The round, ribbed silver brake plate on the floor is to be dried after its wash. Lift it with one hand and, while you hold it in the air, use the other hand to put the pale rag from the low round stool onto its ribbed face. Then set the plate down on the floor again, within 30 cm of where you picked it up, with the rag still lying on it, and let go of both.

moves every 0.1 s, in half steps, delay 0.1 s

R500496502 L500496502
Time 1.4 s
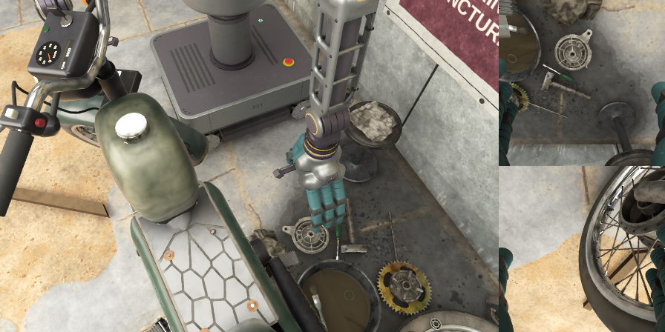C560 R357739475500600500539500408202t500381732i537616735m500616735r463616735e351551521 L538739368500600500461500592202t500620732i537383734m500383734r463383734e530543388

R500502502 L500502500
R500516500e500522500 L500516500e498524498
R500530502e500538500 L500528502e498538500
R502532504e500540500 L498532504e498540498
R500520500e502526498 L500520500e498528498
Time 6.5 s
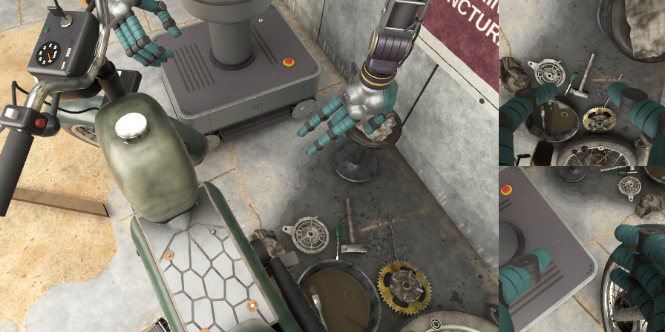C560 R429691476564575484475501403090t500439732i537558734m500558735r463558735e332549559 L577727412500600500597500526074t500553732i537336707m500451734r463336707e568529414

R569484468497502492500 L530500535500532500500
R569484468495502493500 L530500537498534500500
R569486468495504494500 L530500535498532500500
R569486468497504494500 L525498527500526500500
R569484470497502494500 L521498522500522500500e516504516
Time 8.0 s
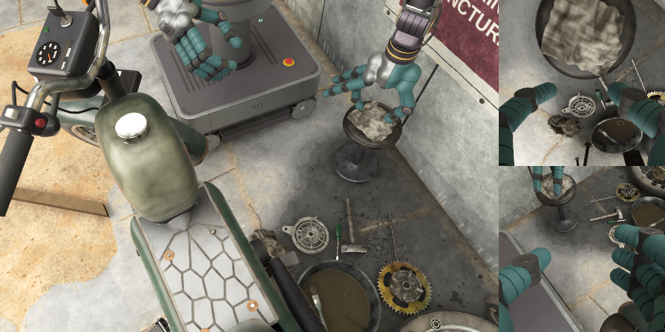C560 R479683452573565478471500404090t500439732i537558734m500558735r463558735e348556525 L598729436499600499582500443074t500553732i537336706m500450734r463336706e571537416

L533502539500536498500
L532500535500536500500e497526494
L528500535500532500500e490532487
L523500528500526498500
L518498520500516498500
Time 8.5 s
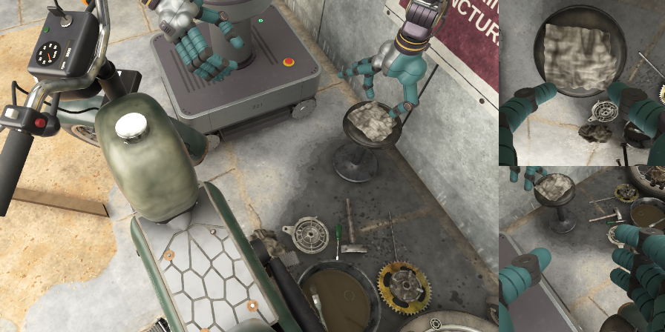C560 R479683452573565477471500404090t500439732i537558734m500558735r463558735e348556525 L606730446499600499558500418074t500553732i537336706m500450734r463336706e572542416

L507498511502508498500
L503498506
L500498502500500500500
hold
hold
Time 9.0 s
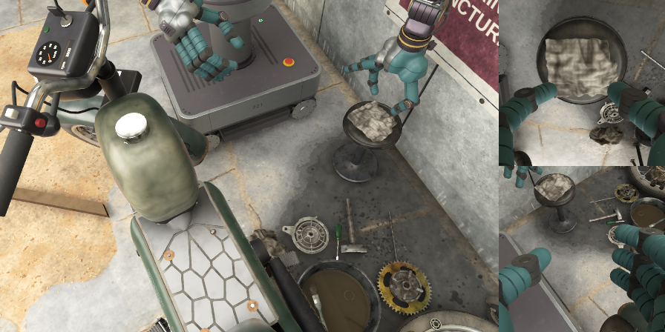C560 R479683452573565477471500404090t500439732i537558734m500558735r463558735e348556525 L609730448500600500550500414074t500553732i537336706m500450734r463336706e572544416

hold
hold
R500496502 L498496502
R500494502
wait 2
Ri500507500r500507500
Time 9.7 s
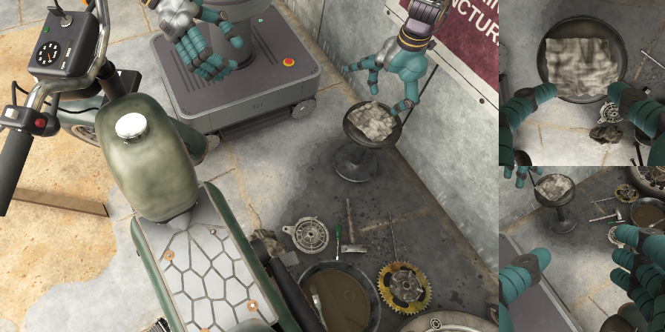C560 R479682452573565477471500404090t500439732i537558734m500558735r463558735e348556525 L609730448500600500550500414074t500553732i537336706m500450734r463336706e572543416

Ri500513501r500513501
Rr500513501
Ri500513500r500513500
Ri500513500r500513500
Ri500513499r500513499
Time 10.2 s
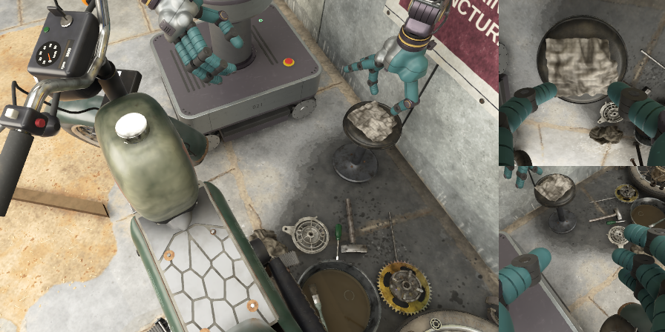C560 R479682452573565477471500404090t500439732i537573735m500558735r463574735e348556525 L609730448500600500550500414074t500553732i537336706m500450734r463336706e572543416

Ri500513499r500513499
Ri500513499r500513499
Ri500513498r500513498
Ri500513498r500513498
Ri500513497r500513497
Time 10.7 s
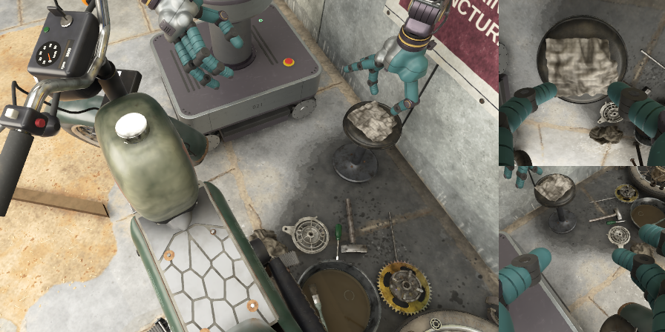C560 R479682452573565477471500404090t500440732i537593733m500558735r463594734e348556525 L609730448500600500550500414074t500553732i537336706m500450734r463336706e572543416

Ri500513497r500513497
Ri500513497r500513497 L500500502
Ri500512497r500513496 L498512500500502500500
Ri500509498r500510497 L496530500500504500500
Ri500508498r500508498 L494552501500506500500
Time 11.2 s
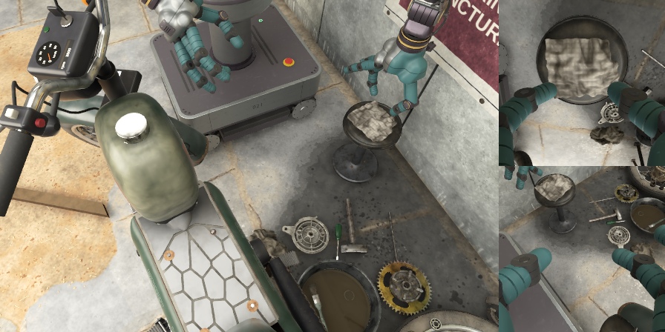C560 R479682452573565477471500404089t500440732i537612729m500558735r463613729e348556525 L608733448499600500549500413074t500553732i537336706m500450734r463336706e572545416

Ri500506499r500506499 L496566498500508498500
Ri500505499r500505499 L496564498500508498500
Ri500505499r500505499 L496552500
Ri500505499r500505499 L498540500498502498500
Ri500505499r500505499 L498532500e503534508
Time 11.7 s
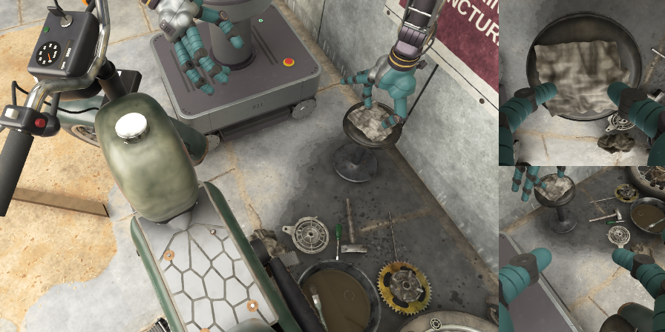C560 R479682452573565477471500404089t500440732i537621728m500558735r463623727e348556525 L607749448499600500544501410074t500553732i537336706m500450734r463336706e572560417

Ri500505499r500505499 L502526500e503526508
Ri500505499r500505499 L500520500e503522508
Ri500505499r500505499 L500508500e500512504
Ri500505499r500505499
Ri500505499r500505499 Lm500500501
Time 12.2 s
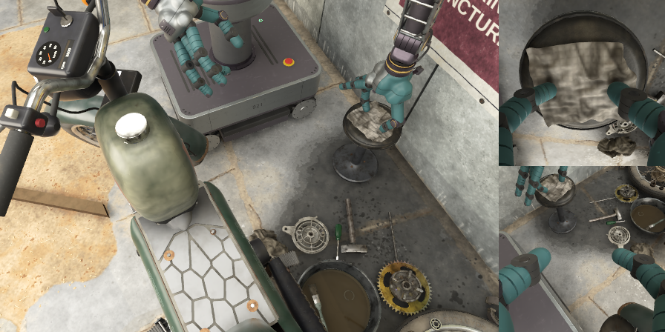C560 R479682452573565477471500404090t500439732i537629726m500558735r463631725e348556525 L607754448500600500544500410074t500553731i537336706m500450734r463336706e573566419

Ri500505498r500505498
Ri500505498r500506498 Lt500488500m500507501
Ri500505498r500506497 Lt500490502m500506501
Ri500504498r500505497 Lt500482497m500512498
Ri500504498r500505497 Lt500482496m500512497
Ri500504498r500504498 Lt500481495m500512497
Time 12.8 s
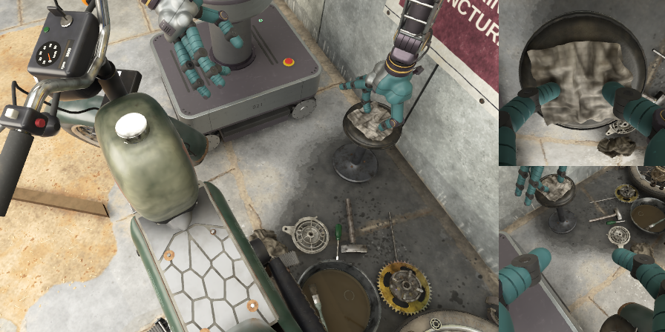C560 R479682452573565477471500404090t500439732i537638723m500558735r463640722e348556525 L607754448500600499544499410058t500543732i537336706m500457734r463336706e573566419

Lt500484497m500512497
Ri500503499r500502499 Lt500486497m500512496
Ri500503499r500503499 Lt500486497m500512496
Ri500503499 L500498502t500486497m500511496
Ri500503499r500503499 Lt500487496m500511495
